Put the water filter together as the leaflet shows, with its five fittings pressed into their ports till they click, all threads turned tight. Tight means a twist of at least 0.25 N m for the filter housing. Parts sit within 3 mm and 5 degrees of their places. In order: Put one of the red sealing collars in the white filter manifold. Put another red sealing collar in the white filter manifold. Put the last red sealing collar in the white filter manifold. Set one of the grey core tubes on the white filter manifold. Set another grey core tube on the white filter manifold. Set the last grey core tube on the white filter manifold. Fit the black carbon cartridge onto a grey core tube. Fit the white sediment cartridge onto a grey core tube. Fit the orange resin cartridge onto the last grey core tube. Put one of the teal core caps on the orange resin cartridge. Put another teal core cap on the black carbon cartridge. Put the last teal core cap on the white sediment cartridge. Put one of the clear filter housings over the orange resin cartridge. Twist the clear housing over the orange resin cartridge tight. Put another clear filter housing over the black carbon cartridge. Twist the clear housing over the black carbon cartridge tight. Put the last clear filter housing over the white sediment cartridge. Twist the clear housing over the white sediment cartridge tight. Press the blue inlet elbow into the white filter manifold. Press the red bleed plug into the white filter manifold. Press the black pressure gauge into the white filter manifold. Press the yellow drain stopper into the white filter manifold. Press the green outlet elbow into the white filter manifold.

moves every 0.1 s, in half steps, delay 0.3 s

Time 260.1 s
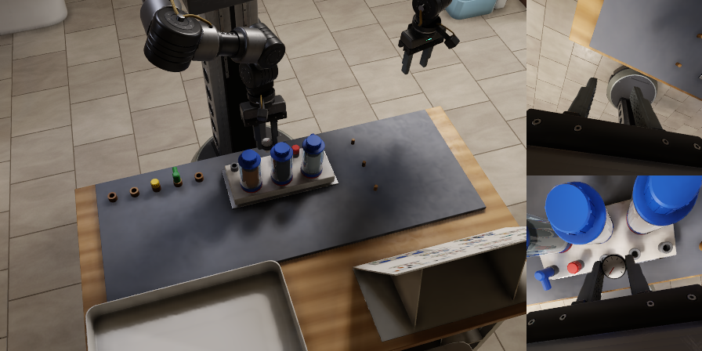C554 R503774474508595470404499474032e454676464 L602752523500600500411500455050e633658568

hold
hold
hold
R502510501
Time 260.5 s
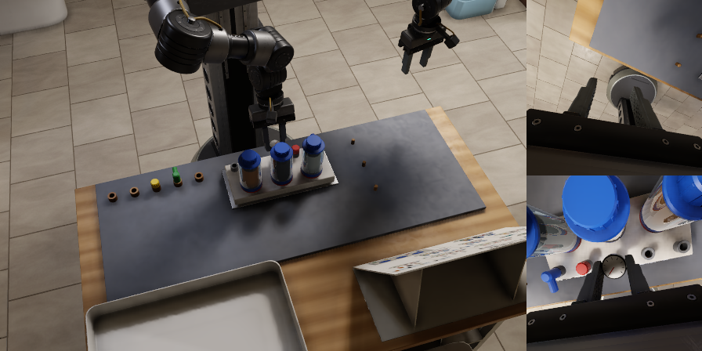C554 R506777475508595470404500474032e459679466 L602752523500600500411500455050e633658569

R500520500
R500528500
R498528499498500499500
R499528502
